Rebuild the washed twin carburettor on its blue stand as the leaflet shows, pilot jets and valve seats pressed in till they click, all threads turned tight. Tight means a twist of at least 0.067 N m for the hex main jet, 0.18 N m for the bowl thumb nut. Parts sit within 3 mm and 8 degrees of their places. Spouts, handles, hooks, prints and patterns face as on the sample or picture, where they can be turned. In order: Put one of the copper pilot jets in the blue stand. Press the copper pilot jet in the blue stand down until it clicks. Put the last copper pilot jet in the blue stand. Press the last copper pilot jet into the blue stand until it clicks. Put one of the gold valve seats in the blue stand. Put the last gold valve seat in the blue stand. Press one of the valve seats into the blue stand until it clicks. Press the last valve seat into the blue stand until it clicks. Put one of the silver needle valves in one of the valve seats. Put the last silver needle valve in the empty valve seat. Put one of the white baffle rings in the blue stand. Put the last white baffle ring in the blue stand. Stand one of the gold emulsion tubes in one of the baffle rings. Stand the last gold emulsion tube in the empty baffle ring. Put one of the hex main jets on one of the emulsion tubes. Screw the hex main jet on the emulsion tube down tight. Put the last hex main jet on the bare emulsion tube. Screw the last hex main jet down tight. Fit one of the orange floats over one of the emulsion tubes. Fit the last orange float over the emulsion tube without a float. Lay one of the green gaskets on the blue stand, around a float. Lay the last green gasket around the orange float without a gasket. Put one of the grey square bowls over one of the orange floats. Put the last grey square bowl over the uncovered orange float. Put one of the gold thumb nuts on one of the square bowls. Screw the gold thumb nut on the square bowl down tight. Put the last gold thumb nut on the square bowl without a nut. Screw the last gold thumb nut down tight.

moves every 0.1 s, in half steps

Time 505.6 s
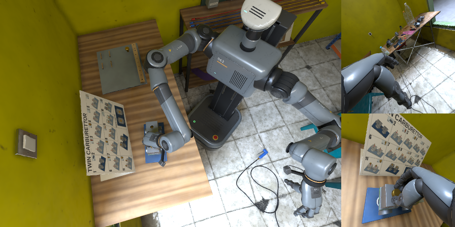C567 R471730302499600501407499537022t516526624i525564625m506565625r487542557e476666380 L614706245500600500483500598096t517513622i529394623m506393625r482393621e673704318

R501498499501426499500t499499500i500501500m500501500e466478551
R501500501500404500500t499498500i500502500m500502500
R503500503499396499500t500498500i500503500m500502500e455480584
R503502503500392497500t500497500i500503500m500503500
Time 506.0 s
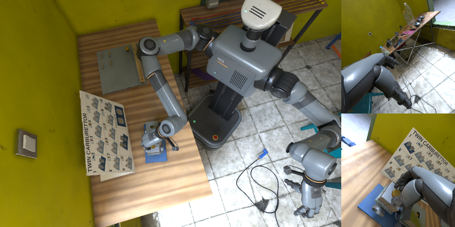C567 R471730302499600501403500476026t515524624i525566625m506567625r487542557e467662394 L614706245499600500483500598096t517513622i529394623m506393625r482393621e673704318

R501500501501390499500i500503500
R500500503499390499500t501500500r500499504e471500585
R497496503497394497500t501501500r500498506
R497496503497404497500i500500499m500500499r500498506e488496555
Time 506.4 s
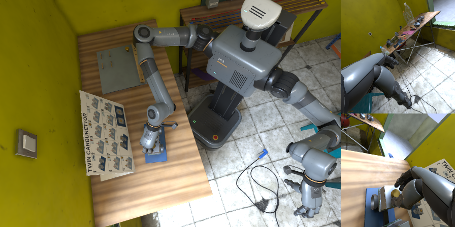C567 R471729302500600501451501413030t516523624i526569625m506570625r487541561e461661411 L614706245499600500483500598096t517513622i529394623m506393625r482393621e673704318

R499498501499414499500r500499505e498486530
R497500500499422499500t501501500r500500504
R496498498499426499500
R497502500499426501500e493536493
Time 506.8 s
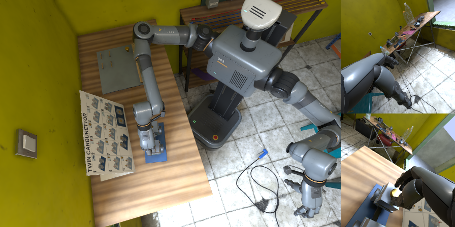C567 R471729302500600500517500401028t517524624i526569624m506569624r487540566e461660415 L614706245499600500483500598096t517513622i529394623m506393625r482393621e673704318

R500502500500422503500e491566481
R500504503501414501500e494590464
R500504503503406500500
R500506503503398500500
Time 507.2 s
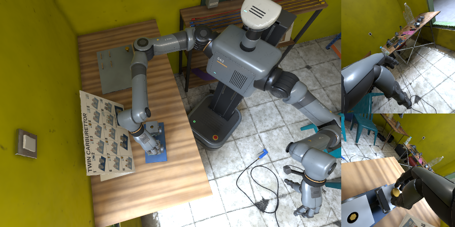C567 R471729303500600500567500426028t517524624i526569624m506569624r487540567e460676407 L614706245500600500483500598096t517513622i529394623m506393625r482393621e673704318

R500504500500392500500
R503504500501402501500
R504504502501418501500e552498407
R500502503501450501500
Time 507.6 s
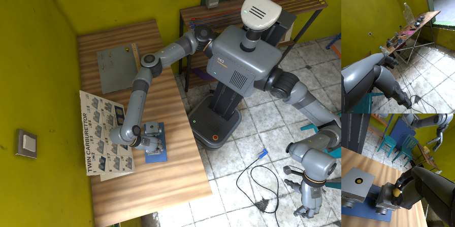C567 R471730303502600499600498494028t517524624i526569624m506569624r487540567e470680387 L614707245500600500483500598096t517513622i529394623m506393625r482393621e673704318

R499500501503482503500
hold
hold
hold
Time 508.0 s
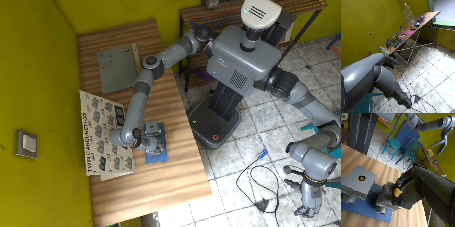C567 R471730303501600501600500497028t517524624i526569624m506569624r487540567e472679383 L614706245500600500483500598096t517513622i529394623m506393625r482393621e673704318

hold
R501498501500504500500t500506499i500496500m500496500
R501498501500512500500
R500500500500542500500t500501499i500496500m500496500
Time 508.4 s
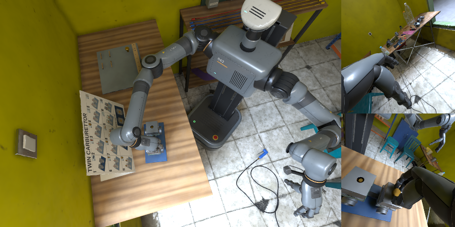C567 R471730303500600501599500489023t517526624i525566624m506566624r487540567e471679385 L614706245500600500483500598096t517513622i529394623m506393625r482393621e673704317

R501500499500574500500i500496500m500496500e452494581
R501498501500594500500i500501500m500496500
R501500501500604500500t500499500m500496500e460470603
R499498499497600500500t500503500i500498500m500499500
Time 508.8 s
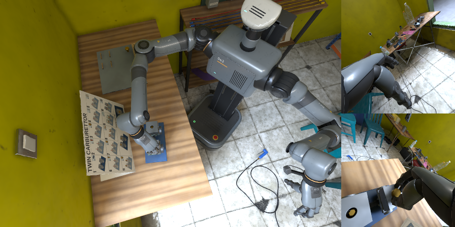C567 R472730303500600502568502426024t517525623i525566624m506564625r487540567e461676404 L614706245500600500483500598096t517513622i529394623m506393625r482393621e673704318

R497494500496590498500t501507499i500495499m500498498r500500498e485454566
R497496500496586498500t501511498i499494499m500496498r500500497
R499496499497582500500m500496498
R499496499499578499500t501510498i499494499m500496499r500500497e504464516
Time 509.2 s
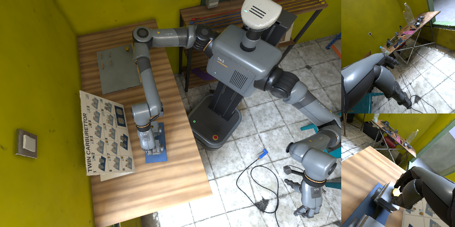C567 R471730303500600501511501401021t516527623i525565625m506563624r487540564e459667415 L614706245500600500483500598096t517513622i529394623m506393625r482393621e673704318

R500496497499578499500i499493498m500495499r500500497
R500496497499584499500m500496499r500500497e505486490
R500498497499590499500r500500497
R500498497500598500500
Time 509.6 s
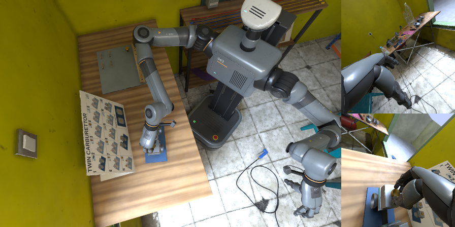C567 R471730302501600500449501414020t516526623i525564625m506562624r487540560e460664413 L614706245500600500483500598096t517513622i529394623m506393625r482393621e673704318

R500498497500606500500t502511498r500501497e518500434
R500500497501610501500
R500504497503608503500e535504409
R500504497501610501500i500495499r500501499
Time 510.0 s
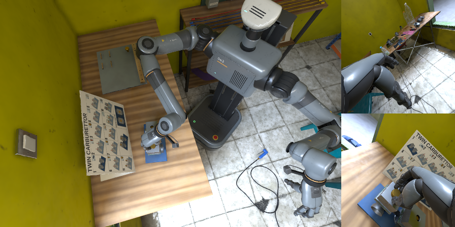C567 R471730302500600500403500478020t515526624i525563624m506562624r487541557e465664397 L614706246500600500483500598096t517513622i529394623m506393625r482393621e673704317

R500502497503610500500e549514410
R500504497503598500500
R500504497503580500500t505511498r500501499e549498438
R500502497501548499500
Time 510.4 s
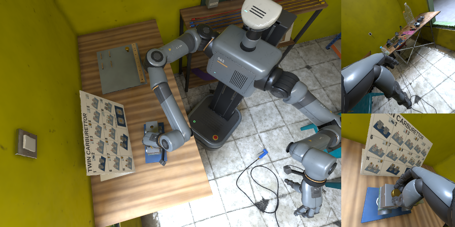C567 R471730302500600501409499542020t515526624i525564625m506563625r486543556e475666381 L614706246499600500483500598096t517513622i529394623m506393625r482393621e673704318

R500502497
hold
hold
R500500497500496500500t503508498i500496499m500497499
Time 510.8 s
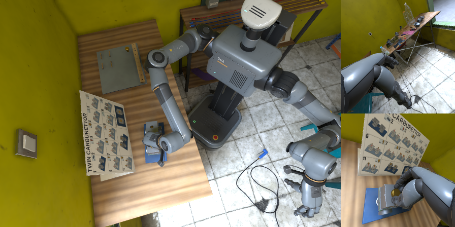C567 R471730303499600501410499544020t516526624i525564625m506563625r486543556e477666379 L614706246499600500483500598096t517513622i529394623m506393625r482393621e673704318

R502498496500486500500t501503500i500499500m500499500
R502498496501458499500t500499500i500501500m500501500e482484528
R500500497500426497500t500498500m500501500
R501500499500404497500t500498500i500502500m500501500
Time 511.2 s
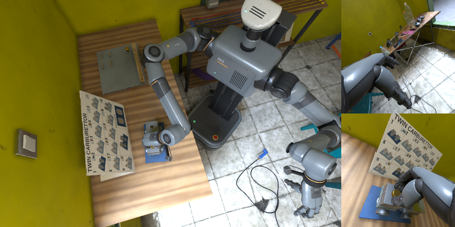C567 R471730302500600501400500506024t516525624i525565625m506566625r486543556e472663385 L614706245499600500483500598096t517513622i529394623m506393625r482393621e673704318

R503502500501396499500t500497500i500503500m500501499e457484579
R501500501500392500500t500497500i500503500m500502499
R501500501500392500500t500499500e463496589
R500498503499392499500i500502500m500502500r500500501
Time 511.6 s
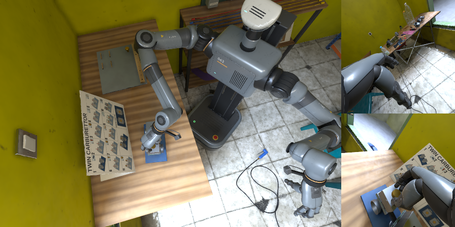C567 R471730302499600501421500439029t516522624i525568625m506567624r486543556e464661403 L614706245499600500483500598096t517513622i529394623m506393625r482393621e673704318

R497494503497392497500t501501500m500502500r500499505e479498574
R496494501497404497500t501502500r500497506
R497498500499416499500r500498507e498488527
R497500500500424500500r500499505
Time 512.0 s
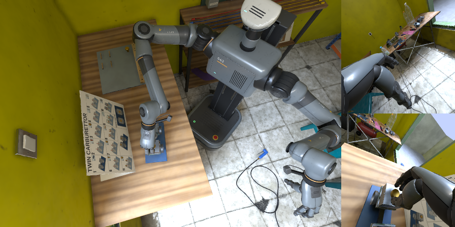C567 R471729302500600501489501401029t516524624i526570625m506569624r487540563e461660414 L614706245500600500483500598096t517513622i529394623m506393625r482393621e673704318

R497498500500426500500i500499500r500500504
R499500501500428500500e495528494
R499502501499426501500e489564486
R499504501501416501500e492592469
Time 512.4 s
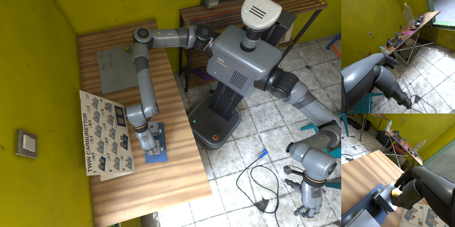C567 R471729302500600500543500410028t516525624i525569625m506569624r487540566e460666413 L614706245499600500483500598096t517513622i529394623m506393625r482393621e673704318

R500506503501408501500
R501504501500398500500
R500502500501394501500
R501504501503400500500
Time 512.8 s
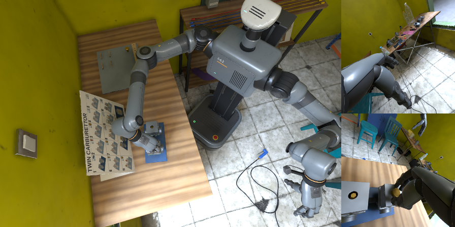C567 R471730303501600499594499465028t516525624i525569625m506569624r487540566e464679397 L614706245500600500483500598096t517513622i529394623m506393625r482393621e673704317

R503506500503416500500e555500398
R503502500501446501500
hold
hold
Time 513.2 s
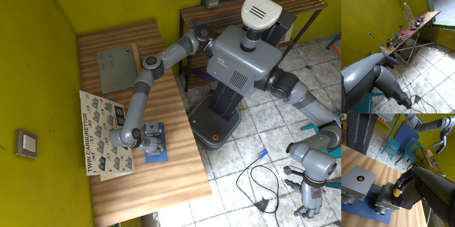C567 R471730303501600500600499497028t517524624i525569625m506569624r487540566e472679383 L614706245500600500483500598096t517513622i529394623m506393625r482393621e673704318

hold
R499500501
R500500500
Rt500505500i499494500m500496501
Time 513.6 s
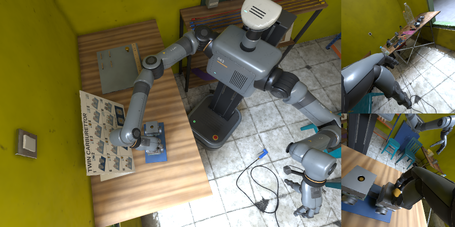C567 R471730303501600500600499496028t517524624i525569625m506569624r487540566e472679384 L614706245500600500483500598096t517513622i529394623m506393625r482393621e673704318

R500500500501504501500t500506500i499493500
R501500501501522501500t500502500i499493500m500495500
R501500499500554500500t500500499i500498499m500494499
R500500500499580501500m500494499e449490589
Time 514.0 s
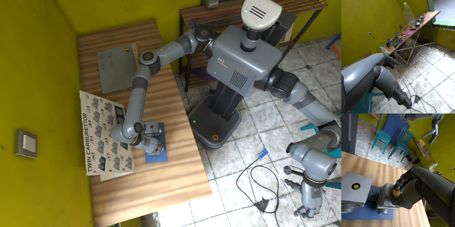C567 R471730302500600501595501469022t516525624i525564625m506563625r487540566e468679390 L614706245499600500483500598096t517513622i529394623m506393625r482393621e673704318

R499500501499598501500t501503500i500496499m500499500
R499498501499604499500t501508499i499493499m500499499
R497496500497598497500t502511498i499491498m500497498r500500497e478458581
R496494498496590498500t502513497i499491498m500495498e490444559
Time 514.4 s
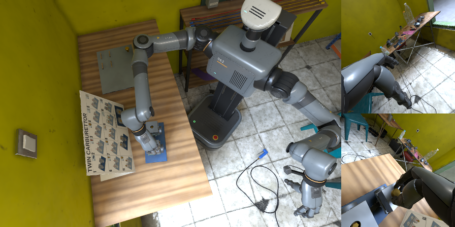C567 R471730302500600501550501413021t516526624i525564626m506563625r487540565e460673409 L614706245500600500483500598096t517513622i529394623m506393625r482393621e673704317

R496494498497584500500m500495498r500500497
R499494499497580500500r500500497
R499494499497576500500i499490497r500500497e504468513
R499494499499580499500t501512497r500500497
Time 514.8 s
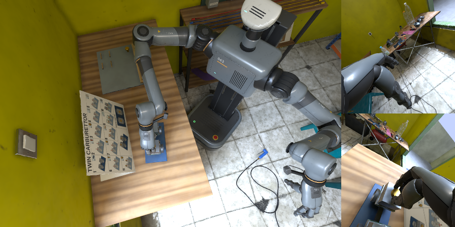C567 R471730302500600501499501400020t516526624i525564626m506563624r487540561e460664415 L614706245500600500483500598096t517513622i529394623m506393625r482393621e673704318

R499494499499586499500e506486483
R500494497499592499500i499491497r500501497
R499494496500600500500
R499496496500608500500
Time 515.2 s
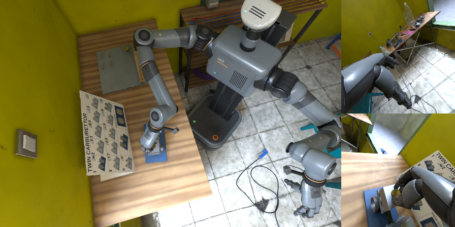C567 R471730302501600500428501430020t515525624i525563625m506562624r487541558e461663409 L614706245500600500483500598096t517513622i529394623m506393625r482393621e673704318

R500500497501610501500r500501499e529498417
R501500499501608501500
R501500499501610501500
R500500500503604500500e548514417
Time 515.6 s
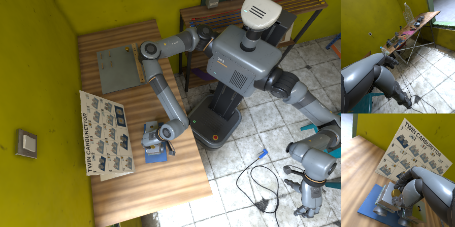C567 R471730302500600500400500495020t514525624i525562625m506562624r487542557e469665391 L614706245500600500483500598096t517513622i529394623m506393625r482393621e673704317

R500500500503592500500t505513497i499493498m500497499r500501499
R501500499500570500500e541502445
R501500499500536500500
hold
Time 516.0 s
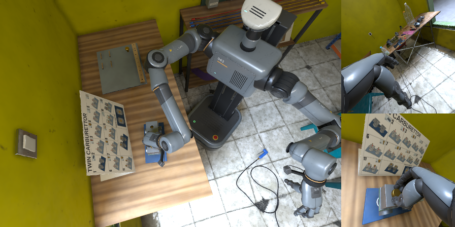C567 R471730302499600501410499544020t515526624i525563625m506563625r486543556e476666380 L614706245500600500483500598096t517513622i529394623m506393625r482393621e673704318

R500500497501502499500
hold
hold
R500498497500496497500t503508499i500495499m500497499
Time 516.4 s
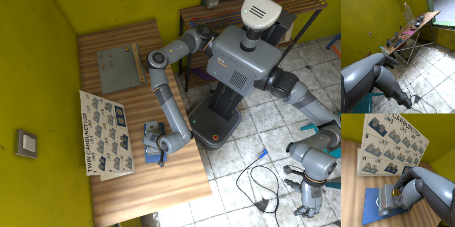C567 R471730302499600502410498545020t515526624i525563625m506563625r486543556e477666379 L614706245500600500483500598096t517513622i529394623m506393625r482393621e673704318

R502496496500486497500t500501500i500499500m500499500
R502496496499458499500t500499500i500501500m500501500
R503498497499426499500t500498500i500501500m500501500
R503500500501404499500t500498500i500502500m500501499e455480572
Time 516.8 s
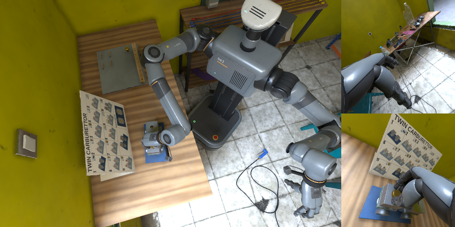C567 R471730302499600501401499515024t515525624i525564626m506566625r486543556e472664385 L614706245499600500483500598096t517513622i529394623m506393625r482393621e673704318

R503502503501396499500t500497500i500503500m500502500
R503502503500392497500i500503500m500503500e459490585
R501502501500392497500t501500500i500504500m500503500r500499502
R499498501499392499500i500504500r500498504e471500585
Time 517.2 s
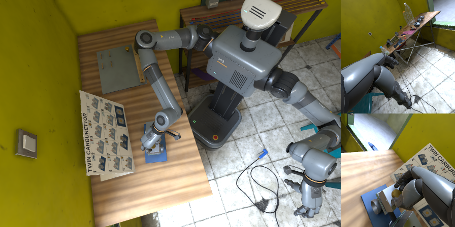C567 R472730302500600501427501431029t515523624i525569626m506569625r486542557e464662403 L614706245499600500483500598096t517513622i529394623m506393625r482393621e673704318

R497496503497394497500t501502500i500502499r500498506
R497496503497404497500r500498506e490492553
R499498501499416499500t501501500r500499505
R497500500499422499500r500500504e501490510
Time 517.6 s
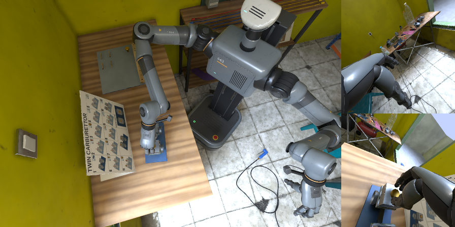C567 R471729303500600501489501401029t516524624i526570625m506569625r487540564e461660415 L614706245499600500483500598096t517513622i529394623m506393625r482393621e673704318

R496500498499426499500i500499500
R497500500499426501500e493532490
R499502501500424503500r500500501e489566483
R500504503501414501500e494590467
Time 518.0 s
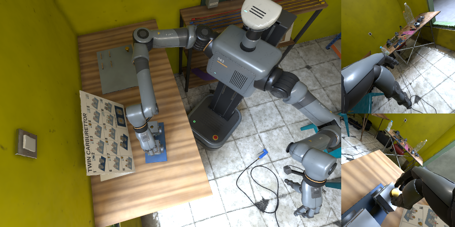C567 R471729302500600500545500411028t517524624i526569625m506569625r487540566e460667413 L614706245499600500483500598096t517513622i529394623m506393625r482393621e673704318

R500504503503406500500e506586442
R499504501503398500500
R500504500500392500500
R503506500500402500500
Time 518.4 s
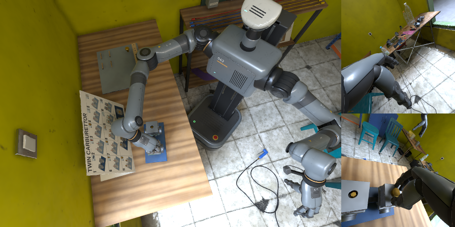C567 R471730302501600499594499467028t517524624i526569625m506569625r487540567e464680397 L614706245500600500483500598096t517513622i529394623m506393625r482393621e673703318

R504506502501418501500e554492405
R503502503503450503500
R499498501503482503500
hold
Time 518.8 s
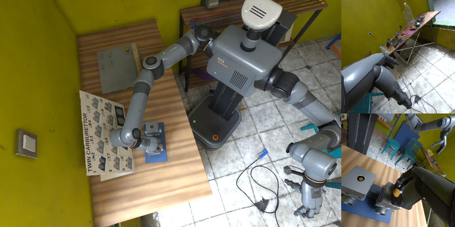C567 R471730303501600500600499497028t517524624i526569625m506569625r487540567e472680383 L614706245499600500483500598096t517513622i529394623m506393625r482393621e673703318

R499500501
Rt500503500i500497500m500497500
R500500500501504501500t500506500i499495500m500494500
R501500499500510500500i499495500
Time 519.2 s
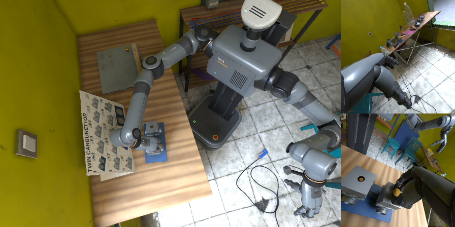C567 R471730303500600501600500495023t517526624i525566625m506565625r487540567e472679384 L614706245500600500483500598096t517513622i529394623m506393625r482393621e673703318

R501500499499538501500t500500499i499494500m500494500
R500500500499572501500t500504499i500498499m500499499e448492582
R499500501500594500500t501509498i500497499m500498499r500500499
R499500501499604499500t501513497i500496498m500497498r500500497
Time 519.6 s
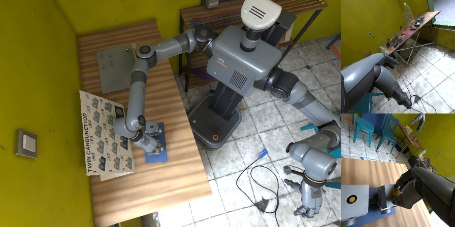C567 R471730302499600501587501451022t516526624i525565625m506564625r487540566e463678398 L614706245499600500483500598096t517513622i529394623m506393625r482393621e673704318

R500496500499600499500t502513497i500494498m500495498e472464590
R499494499496592498500r500500497e485448566
R497492497497586500500r500500497
R497492497497580500500r500500497
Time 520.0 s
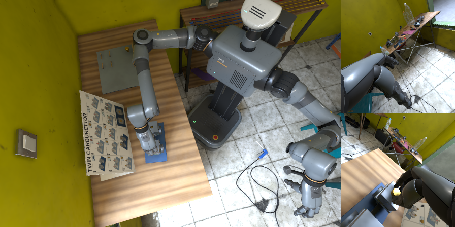C567 R471730303500600501527501404020t517528624i525565625m506563624r487540562e459669413 L614706245499600500483500598096t517513622i529394623m506393625r482393621e673704318

R499492496499578499500e504462516
R500492497499578499500r500500497e506468503
R500494497497584500500e504486493
R500494494497588500500
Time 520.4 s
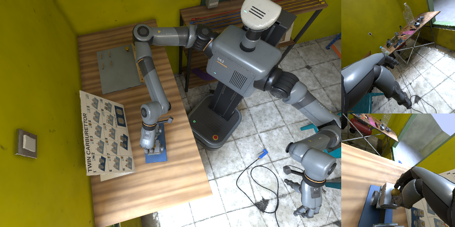C567 R471730303501600500467501406020t516527624i525565625m506563624r487540559e460664415 L614706245500600500483500598096t517513622i529394623m506393625r482393621e673704317

R500494494500596500500m500497499r500501498
R499494496501606499500e516500435
R499498496501612501500
R500500494503612503500t503513497r500501499e535500409
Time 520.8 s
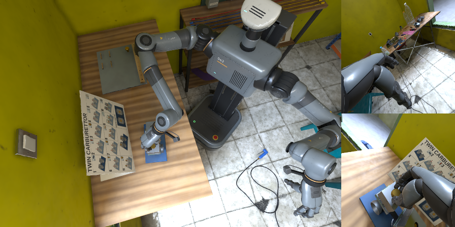C567 R471730302501600500410501457020t515526624i525564624m506563624r487542557e463665402 L614706246500600500483500598096t517513622i529394623m506393625r482393621e673704317

R499500496501610501500
R499500496501610501500e549512410
R499500496503598500500
R500500497503582500500t505513497r500501500e549500435
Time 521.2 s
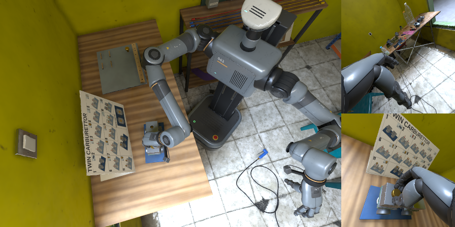C567 R471731302500600500405500531020t514527624i525564624m506563624r486542557e472667384 L614706246500600500483500598096t517513622i529394623m506393625r482393621e673704318

R500500497503550500500
R500500497501518499500
hold
R497500497
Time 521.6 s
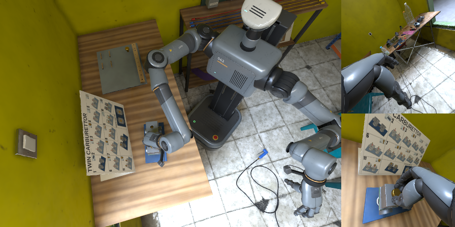C567 R471730302500600501410500544020t515527624i525565624m506564625r486543557e476666379 L614706246500600500483500598096t517513622i529394623m506393625r482393621e673704318

Rt505510498i500495499
R499498496500498500500t502504500i500498500m500499500
R499496496500490500500t500499500i500501500m500501500e500488503
R499496496501460499500i500501500m500501500
